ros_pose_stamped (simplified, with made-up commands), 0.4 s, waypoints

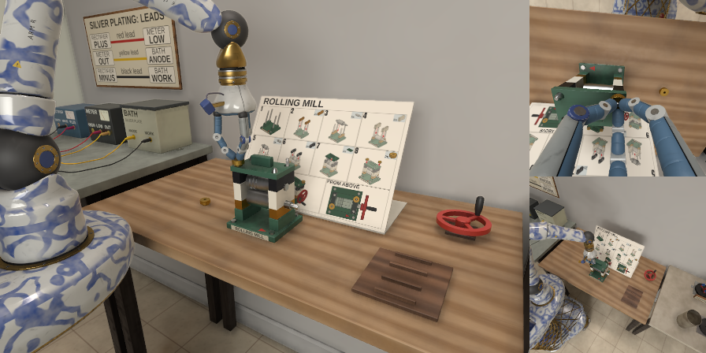R 406 -185 177, 0 0 -100, 45 90 0, 5, tips 0 -10 147, 9 5 147, -9 6 147. Base. Camera -169 -658 383, 77 54 -33, 56 -83 -4
pose: {position: {x: 0.4064, y: -0.1851, z: 0.1773}, orientation: {x: 0.229, y: 0.973, z: 0.001, w: 0.001}}
gripper: {position: 0.0050}
thumb: {thumb_x: 0.0000, thumb_y: -0.0101, thumb_z: 0.1467}
index: {index_x: 0.0095, index_y: 0.0054, index_z: 0.1467}
middle: {middle_x: -0.0088, middle_y: 0.0058, middle_z: 0.1467}
base: {forward: 0.0000, left: 0.0000, turn_left: 0.000}

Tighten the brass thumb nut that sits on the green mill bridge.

pose: {position: {x: 0.4060, y: -0.1843, z: 0.1710}, orientation: {x: 0.635, y: 0.772, z: 0.001, w: 0.000}}
gripper: {position: 0.0049}
thumb: {thumb_x: 0.0000, thumb_y: -0.0113, thumb_z: 0.1470}
index: {index_x: 0.0092, index_y: 0.0054, index_z: 0.1470}
middle: {middle_x: -0.0088, middle_y: 0.0048, middle_z: 0.1467}
